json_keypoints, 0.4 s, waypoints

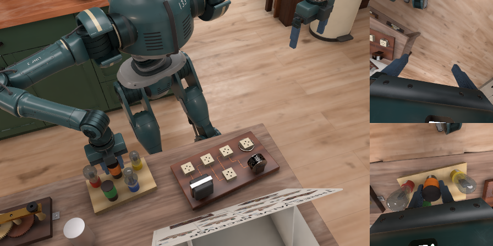R 320 -358 68, 0 -1 -100, 16 99 -1, 37. L 411 328 294, 0 0 -100, 0 100 0, 110. Base. Camera 922 -418 884, -57 31 -76, 55 83 -7
{"right": {"points": [320.7, -357.1, 188.2, 315.7, -386.4, 68.4, 325.1, -330.0, 67.9]}, "left": {"points": [411.4, 327.8, 414.3, 411.4, 392.8, 294.3, 411.4, 262.8, 294.3]}, "base": [0.0, 0.0, 0.000]}

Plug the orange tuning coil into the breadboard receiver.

{"right": {"points": [320.5, -357.1, 200.2, 318.7, -368.1, 80.3, 322.0, -348.3, 80.1]}}
